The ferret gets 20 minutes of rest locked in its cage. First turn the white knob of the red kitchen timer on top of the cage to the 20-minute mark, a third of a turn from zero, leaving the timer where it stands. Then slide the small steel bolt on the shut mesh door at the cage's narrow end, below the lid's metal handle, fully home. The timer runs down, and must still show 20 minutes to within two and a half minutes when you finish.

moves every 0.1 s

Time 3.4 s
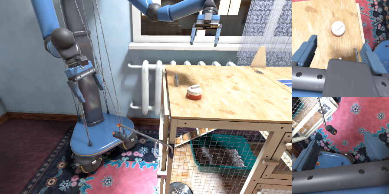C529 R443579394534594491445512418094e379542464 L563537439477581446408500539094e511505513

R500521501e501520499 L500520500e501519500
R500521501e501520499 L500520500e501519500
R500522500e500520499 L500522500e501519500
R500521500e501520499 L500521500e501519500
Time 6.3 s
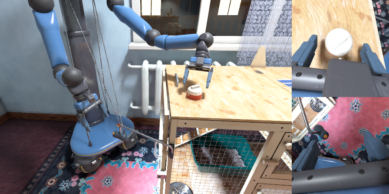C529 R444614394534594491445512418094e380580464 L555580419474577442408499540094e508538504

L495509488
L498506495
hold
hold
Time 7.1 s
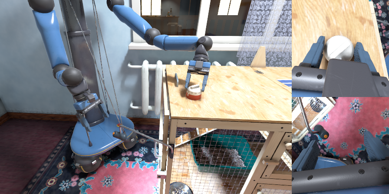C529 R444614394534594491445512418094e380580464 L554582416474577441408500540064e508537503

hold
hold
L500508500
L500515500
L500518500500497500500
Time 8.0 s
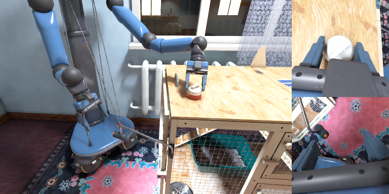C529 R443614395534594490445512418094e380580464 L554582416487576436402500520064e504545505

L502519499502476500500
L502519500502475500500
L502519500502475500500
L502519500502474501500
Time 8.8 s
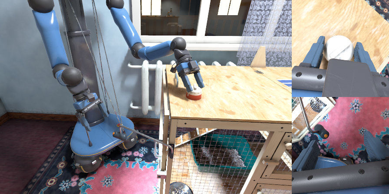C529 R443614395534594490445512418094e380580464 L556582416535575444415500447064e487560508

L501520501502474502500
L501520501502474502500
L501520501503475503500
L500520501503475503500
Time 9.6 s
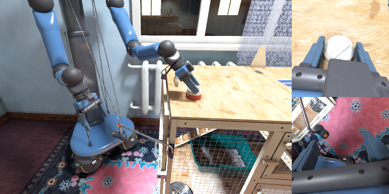C529 R443613395534594490445512418094e380580464 L557582418563575480471499404064e481554497

L500519502501475503500
L499519501501475503500
L499520501501477503500
L499520501501483504500
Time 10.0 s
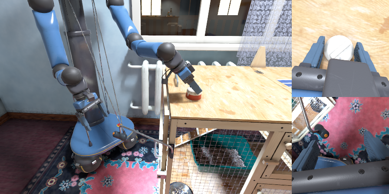C529 R443613395534593490445512418094e380580464 L557582419566575506510499401064e483542487

L500520501501489503500
L500519500
hold
hold
R504504497500499499500 L500510500501500503510
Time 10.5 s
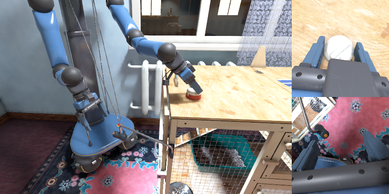C529 R443613395534594490445512418094e380580464 L557582419565575511517499401064e483537483

R507504495500497497494 L500503500501500503522
R511503491500496494500 L500501499
R515502489500495492487 L499500499500500501529
R518502488500495490500 L495495500
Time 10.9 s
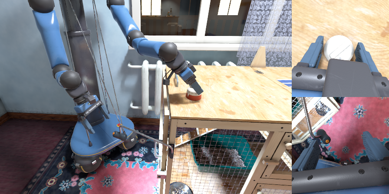C529 R448614391542590492450516415083e380579461 L557582418564576511517500401076e483538483

R521502487500496488491 L490487499499500500518
R523502485500498487500 L480477494497501499500
R524502484501499488492 L471469489493503498500
R525502485501499488500 L464467488489505496500
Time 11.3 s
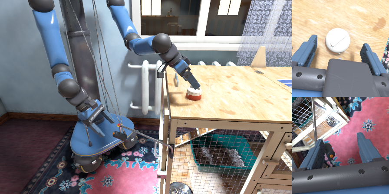C529 R458615385558581495458525413066e383577456 L549572416565576505515494401094e479543485

R525501485501500487493 L460468488486506495500
R525501485501500487500 L458469489485507495500
R525500485501500488492 L457468489484507495500
R525501485500501488500 L457469489484508495500
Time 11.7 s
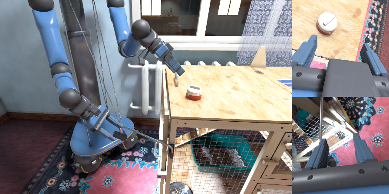C529 R468615379570571497463533413052e386574449 L533559412569571485505474403094e468554490

R526501484500501487492 L457469489484508495500
R526500484501501487500 L457470490484508495500
R526499484501502488493 L458470492484508495500
R524499486500503489500 L461472493486508496500
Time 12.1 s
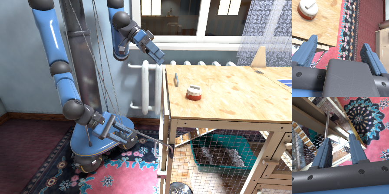C529 R479614372583556496469540414037e391568441 L514545408570559460491452413094e459560495

R521499488500503491500 L467476494488507497500
R515500491500502494500 L477484496492505498500
R509501495500501497500 L486492498495503498500
R505501498500501498500 L494496498
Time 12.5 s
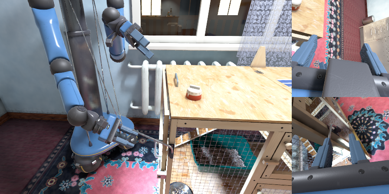C529 R487613367589546493471544415036e395564436 L501535405568548445480439423094e454562497

R502501499500500499497
R500502500500500500497 L500501500
hold
hold
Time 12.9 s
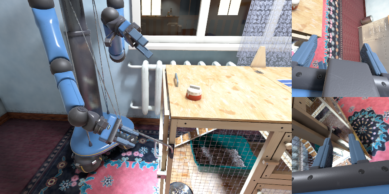C529 R488613367589545493471545415033e396563436 L500535405568547444480438424094e454562496

hold
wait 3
R500503500
hold
R501502499
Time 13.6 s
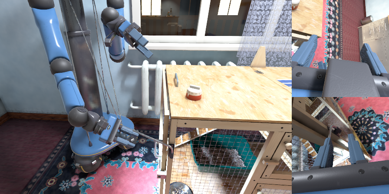C529 R487614367589545493471545415033e396563436 L500535405568547444480439424094e454562496

hold
hold
hold
R500503500 L500503501
R500507500e499507501 L500507501e501504498
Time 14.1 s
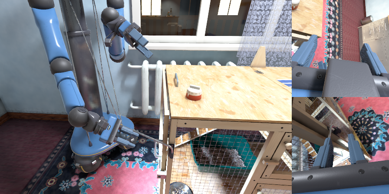C529 R488614367589545493471545415033e396563435 L500535405568547444480439424094e454562497

R500511499e499513501 L500511500e501509497
R500515499e499517501 L500515500e501513496
R500519499e499519501 L500518500e501515497
R501522500e500520500 L500521500e501518498
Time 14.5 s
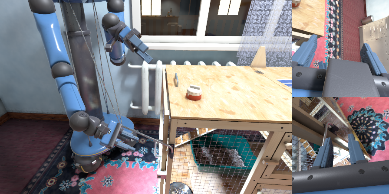C529 R487620367589545493471545415033e396569435 L500541405568547444480439424094e454569497

R501525500e501520499 L500525500e500520499
R500527500e501519499 L500527500e500521500
R500525500e500520500 L500524500e500519499
R500521499e500520500 L500520500e501518498
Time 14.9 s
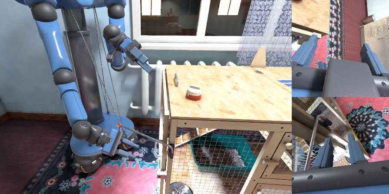C529 R488631367589545493471545415033e396578435 L500552405568547444480438424094e454578497

R500520499e500520500 L500520500e501518498
R500519499e499521501 L500519500e501517497
R501521500e499521501 L500521501e501518497
R501523500e500521501 L500522501e500519498
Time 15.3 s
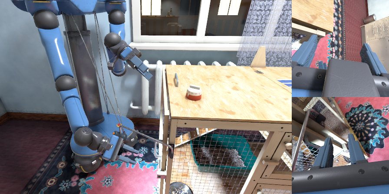C529 R488639367589545493471545415033e396586435 L500560405568547444480439424094e454587497

R501521500e499521501 L500521500e500519498
R500520500e499521501 L500520500e501518497
R500520500e499521501 L500519500e501517497
R500522499e500520500 L500521500e500518498
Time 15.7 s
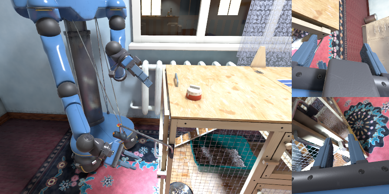C529 R488648367589545493471545415033e396595435 L500569405568547444480439424094e454596497

R500522499e500521500 L500521500e500518498
R500521499e499522501 L500521500e500518497
R500522500e499522501 L499521500e500519498
R500521500e499521501 L499521500e500519498
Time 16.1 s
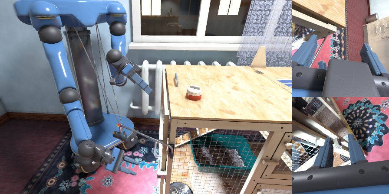C529 R488657367589545493471545415033e396604435 L500578405568547444480439424094e454605497

R501520500e499521501 L500520500e501518498
R501521500e500521501 L500521500e501518498
R500521500e499521501 L500520501e501518497
R500521499e499521501 L500520501e501518498
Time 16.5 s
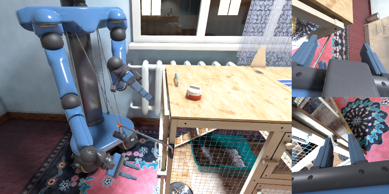C529 R488666367589545493471545415033e396613435 L500587405568547444480439424094e454613497

R500521499e500521500 L500521500e501518498
R500521499e500521501 L500521500e501518498
R500522499e500521501 L500521500e501518498
R500522500e500521501 L500521500e501519498
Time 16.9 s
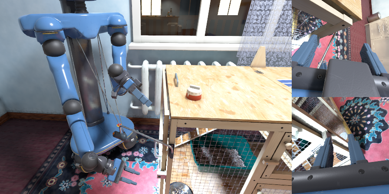C529 R487675367589545493471545415033e396622435 L500596405568547444480438424094e454622497

R501521500e500521501 L500521500e501518498
R501520500e500521501 L500520500e501518497
R500520499e499521501 L500520500e501518497
R500520499e499521501 L500520500e501518497
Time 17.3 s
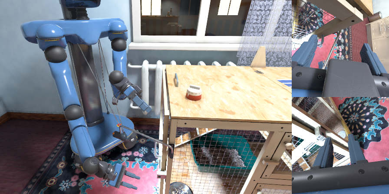C529 R488682367589545493471545415033e396631435 L500603405568547444480438424094e454631497

R500518500e499522502 L500518500e501517496
R501515500e498522503 L500514500e501514495
R500511500e499515502 L500509500e501509496
R500506500e499507501 L499505500e500503497
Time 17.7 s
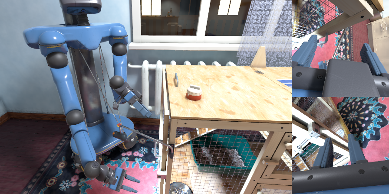C529 R488689367589545493471545415033e396639435 L500610405568547444480439424094e454638496

L499502501
hold
hold
hold
hold
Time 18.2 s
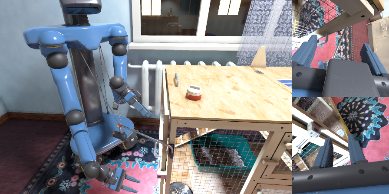C529 R488690367589545493471545415033e396639436 L500610405568547444480439424094e454638496

R502501506500499499500
R504501514500499497500
R508502526500499494500
R510501536500499493500
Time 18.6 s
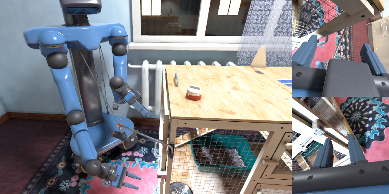C529 R489690373591541494474546415033e394643440 L500610405568547444480439424094e454638496

R511500542500499492500
R512500543499499492500 L500501500
R514501543499499492500
R518501541500500493500
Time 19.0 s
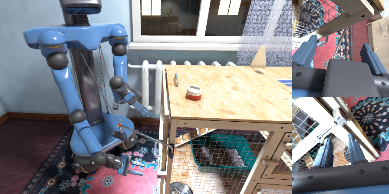C529 R495689392595531495480548414033e390650454 L500610405568547444480439424094e454638496

R524504535500501495500
R529506527500502497500
R529507515
R525507504499501500467
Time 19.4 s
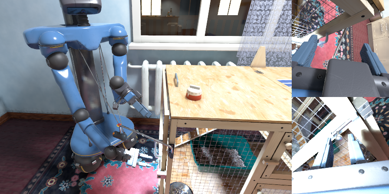C529 R507691404596526493481549415033e394651458 L500610405568547444480439424094e454638496

R518506499
R511505499500500500500
R506503499
R503504498
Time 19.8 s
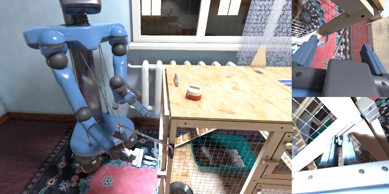C529 R512692404596526493480548415015e399648456 L500610405568547444480438424094e454638496

R503504496
R503504494
R502504490
R502504486
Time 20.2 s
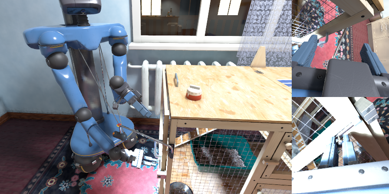C529 R511692402596526493481548414015e399647455 L500610405568547444480438424094e454638497

R502504484
R502504483
R502504483
R502504485
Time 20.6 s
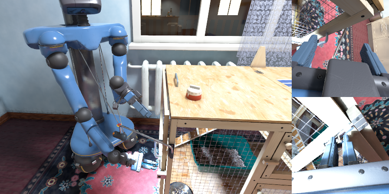C529 R511692397597525494482548414015e402644450 L500610405568547444480438424094e454638496

R503504487
R503504487
R503504486
R503504485 L501503498
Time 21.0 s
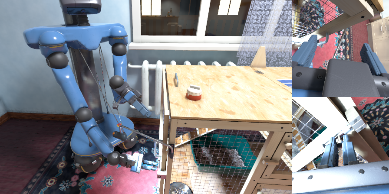C529 R511692396597525496483549414015e403643448 L500610406568547444480438424094e454638497

R503504484 L501503497
hold
hold
hold
R503504491499505501510
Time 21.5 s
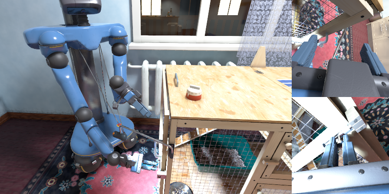C529 R511692396597525497484549414015e403643448 L500610406568547444480438424094e454638496

R503504497499505501519
R504504499 L501503500
hold
R503504497
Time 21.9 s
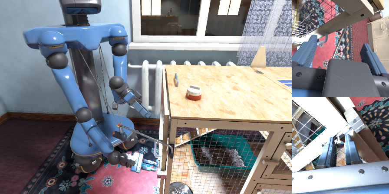C529 R511692396596526493481548414029e402644449 L500610405568547444480439424094e454638496

R502502500 L501501501
R500501501
R498502500 L499501500
R493502500 L500501500
